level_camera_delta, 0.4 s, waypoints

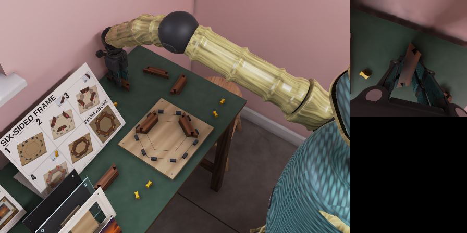R -238 1278 1137, -1 100 0, 57 0 82, 29. Base. Camera 1314, 0 81 59, 100 0 0

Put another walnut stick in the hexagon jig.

R519448462500493500486 B500500500
